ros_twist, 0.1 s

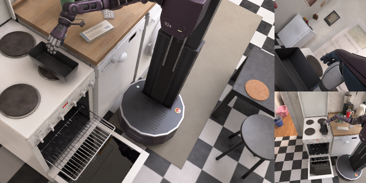R 434 -451 757, 42 -2 -91, 87 29 39, 81, tips 13 -10 103, 18 89 104, 3 90 105, -11 90 102, -24 88 86. Camera 1036 245 1801, -50 -19 -84, -53 84 12

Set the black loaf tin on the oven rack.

twist: {linear: {x: -0.046, y: -0.017, z: -0.007}, angular: {x: 0.08, y: 0.05, z: 0.03}}
gripper: {position: 0.081}
thumb: {thumb_x: 0.000, thumb_y: 0.000, thumb_z: 0.000}
index: {index_x: 0.000, index_y: 0.000, index_z: 0.000}
middle: {middle_x: 0.000, middle_y: 0.000, middle_z: 0.000}
ring: {ring_x: 0.000, ring_y: 0.000, ring_z: 0.000}
little: {little_x: 0.000, little_y: 0.000, little_z: 0.000}
